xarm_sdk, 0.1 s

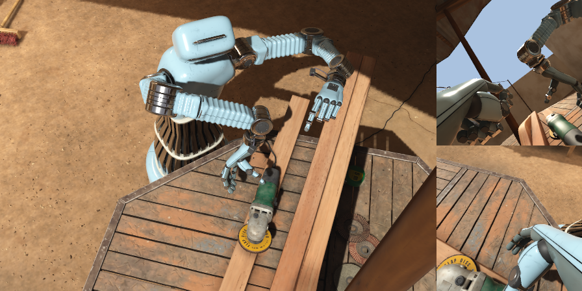R 574 -89 925, 74 15 -66, -49 -56 -67, 108, tips 16 26 127, 24 153 127, 6 154 128, -11 155 122, -28 154 104. L 537 204 1011, 35 -51 -79, -45 65 -62, 0, tips 35 -119 86, 32 -167 127, 6 -62 69, -9 -58 63, -22 -57 57. Camera 1104 -545 2201, -46 30 -83, 53 85 1
right.set_servo_cartesian([574.1, -89.0, 924.9, -134.3, -19.8, -60.4])
right.set_gripper_position(850)
right.move_thumb(16.2, 25.6, 127.2)
right.move_index(24.5, 152.9, 127.4)
right.move_middle(6.4, 153.6, 127.6)
right.move_ring(-11.1, 154.6, 121.9)
right.move_little(-27.9, 154.2, 103.7)
left.set_servo_cartesian([537.4, 203.6, 1010.8, -141.9, -0.3, -145.4])
left.set_gripper_position(0)
left.move_thumb(34.7, -118.7, 85.5)
left.move_index(32.0, -166.9, 127.2)
left.move_middle(5.6, -62.4, 69.1)
left.move_ring(-9.0, -58.2, 63.1)
left.move_little(-21.6, -57.4, 56.6)

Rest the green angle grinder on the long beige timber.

right.set_servo_cartesian([537.0, -112.6, 937.5, -135.0, -19.6, -60.4])
right.move_thumb(16.1, 24.7, 126.9)
right.move_index(24.5, 153.1, 127.3)
right.move_middle(6.5, 153.4, 127.6)
right.move_ring(-10.9, 153.5, 122.4)
right.move_little(-28.2, 154.6, 103.3)
left.set_servo_cartesian([537.6, 203.3, 1010.4, -141.9, -0.3, -145.4])
left.set_gripper_position(1)
left.move_thumb(34.7, -118.6, 85.5)
left.move_index(32.8, -167.3, 126.5)
left.move_middle(5.6, -62.4, 69.0)
left.move_ring(-9.1, -58.4, 62.9)
left.move_little(-20.8, -57.2, 57.4)
